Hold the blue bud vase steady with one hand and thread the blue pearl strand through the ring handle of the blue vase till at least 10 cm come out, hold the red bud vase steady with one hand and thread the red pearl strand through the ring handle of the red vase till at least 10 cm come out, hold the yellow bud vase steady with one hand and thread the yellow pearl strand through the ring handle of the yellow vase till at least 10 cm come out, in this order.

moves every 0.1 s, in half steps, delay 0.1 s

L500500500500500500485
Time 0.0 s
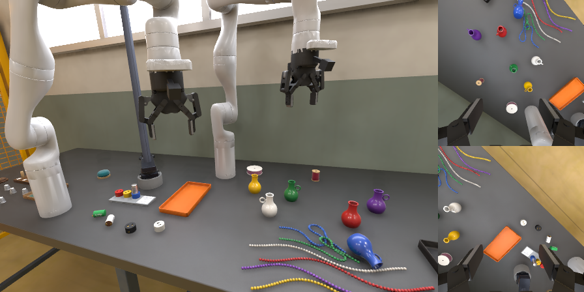C516 R471529376500600500406500465085e397435399 L565518411500600500406500465085e511423466

R495502498 L501502497500504500500
R489504494 L501506493500510500500
R476506491 L502512486503522501500
R464510488 L505518478503534501500
R453516484 L506524469503542503500
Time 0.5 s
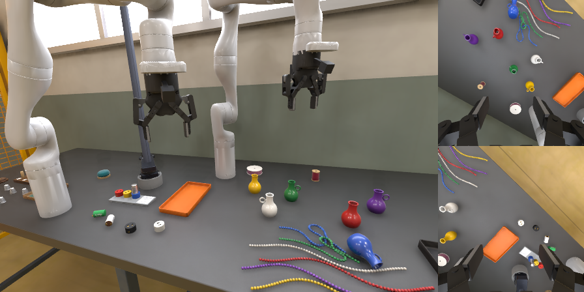C516 R467530375500600500406500465085e395434399 L566520409500600501403500478070e512423463

R443518480 L509526465503550503500
R439518477 L509530461503556503500
R437520478 L509528461503556501500
R437520478 L507530462503554503500
R437518478 L509530461502554504500
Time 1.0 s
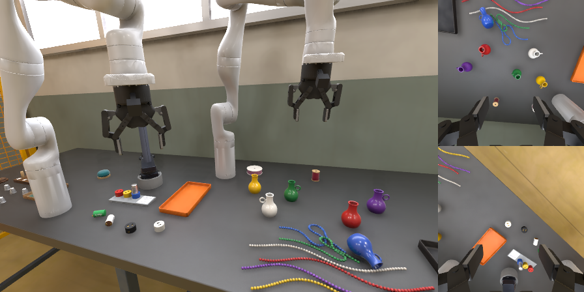C516 R451536369500600500406500465085e384430399 L568527399498600505404497528070e518426451

R437518478 L509532461502556504500e530514465
R437520478 L509530461502556504500
R443518480 L509528461502554505500
R451516483 L509528461502554505500
R463510486 L508530464502556505500
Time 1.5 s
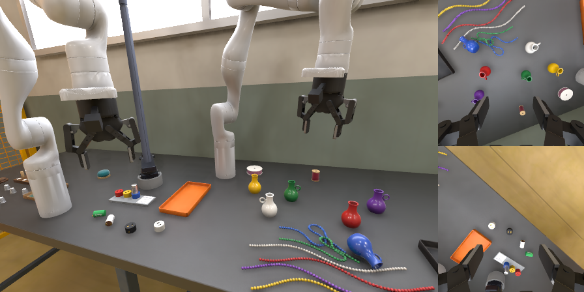C516 R435541363500600500406500465085e375427399 L571536388497600509433491573070e526430440

R474508490 L508530464502556505500
R487504495 L509530461502554505500
L509530461502554505500
L507530462501554508500
L507530462501556508500
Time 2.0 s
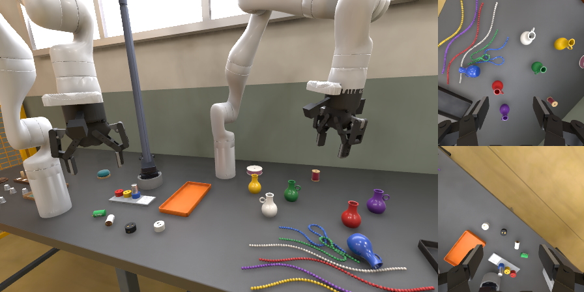C516 R430543361500600500406500465085e372426400 L573544377497599514481486597070e534437429

L510530463501556508500
R500500500 L509530461502554510500
L511530460502554510500
L507530462502554510500
L507530462502554510500
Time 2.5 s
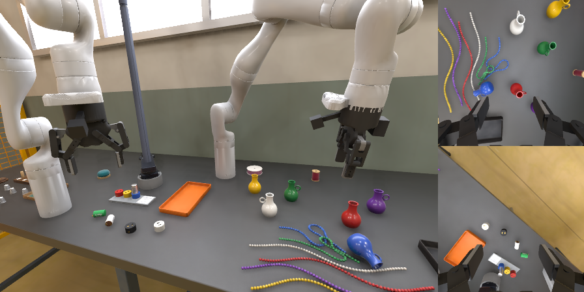C516 R430543361500600500406500465085e372426400 L575553366496598518536484592070e543446418

L509530461500554511500
L509532461500554511500e534544469
L509530461501554513500
L507530462501554513500
L508530464501552513500
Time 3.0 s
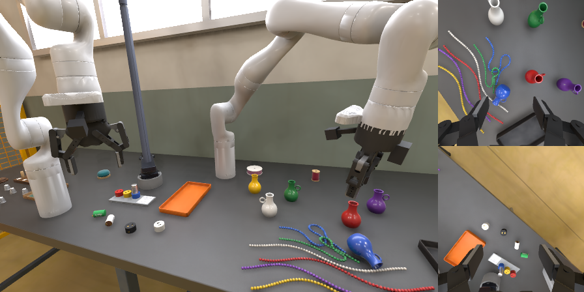C516 R430543361500600500406500465085e372426400 L578561355496597522579490560070e552458408

L506532464501550513500
L507538466502546510500
L507542473501538508500
L504542480501528506500
L503536488500516504500
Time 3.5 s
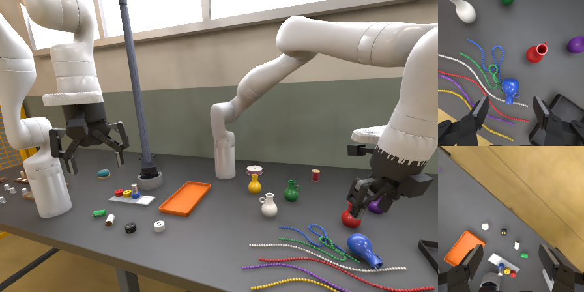C516 R430543361500600500406500465085e372426400 L580571346496597525598499521070e557473398

L499528494
L500518500
L500508500499500498500
hold
hold
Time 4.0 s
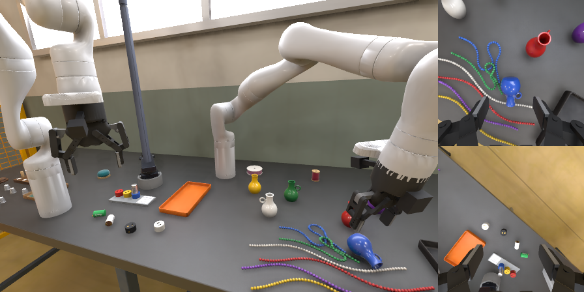C516 R430543361500600500406500465085e372426400 L580577345496597526599500516070e558477396

hold
L501508502
L499516503
L500528504501498502500
L499536503500496500500
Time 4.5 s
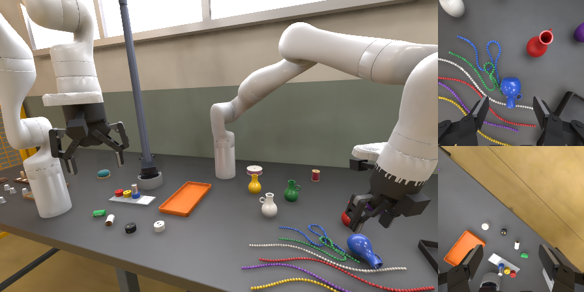C516 R430543361500600500406500465085e372426400 L580579346496597526599500516070e558477396

L499542507
L494544507500498500500
L497540508
L499532507
L501520506
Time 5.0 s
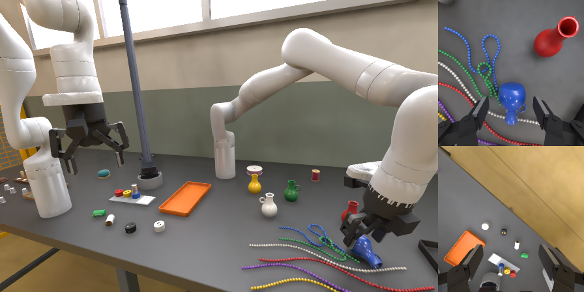C516 R430543361500600500406500465085e372426400 L579590347495596526598500519070e559481394

L501516506
L501510502
L500506500
L500502500
hold
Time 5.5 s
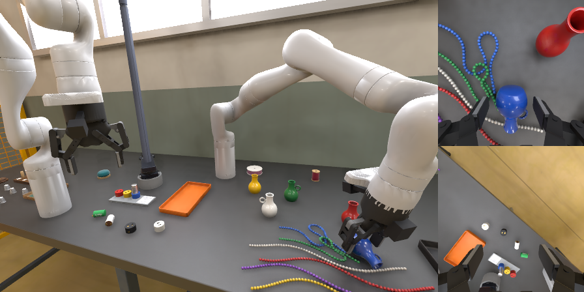C516 R430543361500600500406500465085e372426400 L579593348495597526598500519070e560482394

hold
L500498500500500500460
L500498500500500500460
L500500500500500500460
L500500500500500500460
L500502500500500500460
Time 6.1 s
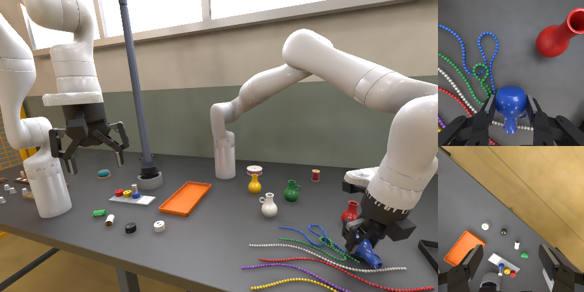C516 R430543361500600500406500465085e372426400 L579593348495597526598500519047e560482395

L500502500500500500490
L500500500500500500490
L500494500500500500490
L500488500
L502478499500494500500
L501476497500486500500
L502478499500474500500
L500482500500464500500
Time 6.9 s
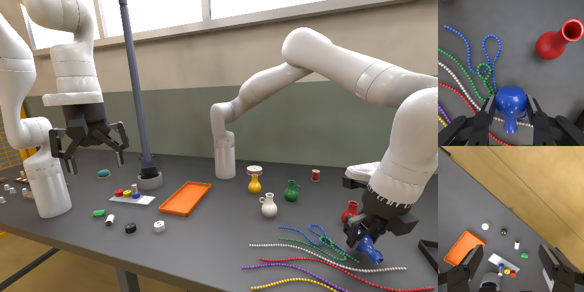C516 R430543361500600500406500465085e372426400 L579590348494597525597500524047e560480395

L502488499498456501500
L501496497500450500500
L503500497500446500500
L501500497500446500500
L504498498500446500500
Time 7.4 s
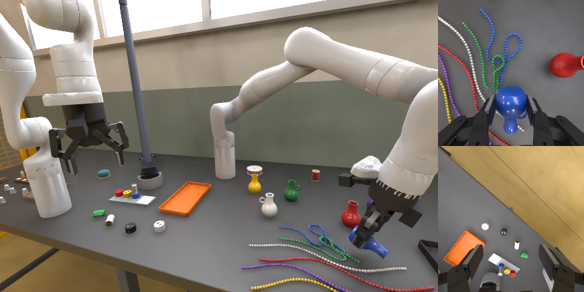C516 R430543361500600500406500465085e372426400 L579587348484597520577500563047e562480397

L501498497500446500500e515490519
L501498497500446500500
L501500497500448500500
L503498497498448501500
L503498497498446501500
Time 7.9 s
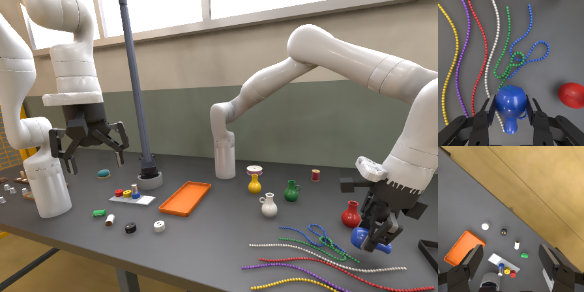C516 R430543361500600500406500465085e372426400 L580588347476597510535499594047e565477402

L504498498500446500500
L501498497500446500500
L503498497500446500500
L504498498500448500500
L502502499500452500500
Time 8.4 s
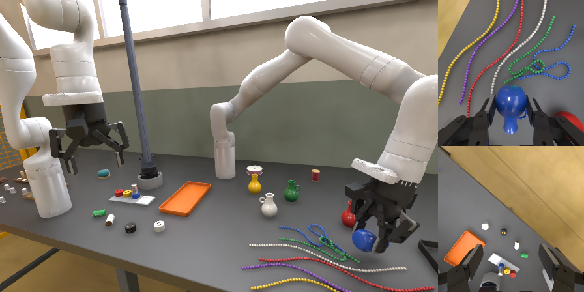C516 R430543361500600500406500465085e372426400 L581587346474597496482500598047e564470406

L501506497500458500500
L501514497500468500500
L501518497500478500500
L500518500499488498500
L500516500
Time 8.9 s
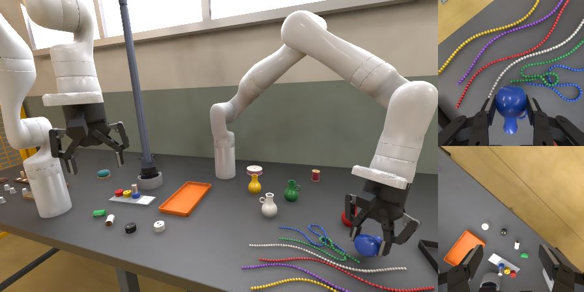C516 R430543361500600500406500465085e372426400 L581591345477596487448500586047e562467407

L500510500500500500500
L500506500500500500521
hold
hold
hold
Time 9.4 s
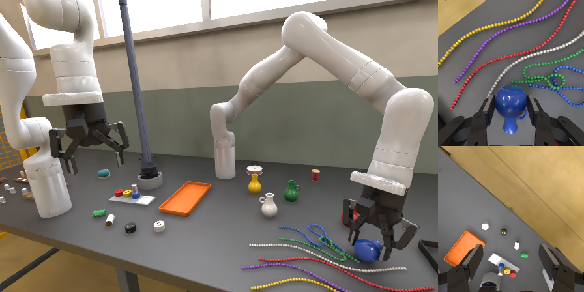C516 R430543361500600500406500465085e372426400 L581593345478597486447500585059e562468407

hold
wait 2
L500500500499500503500
L500500500496500506500
L501502502492500512500
L500502500488500518500
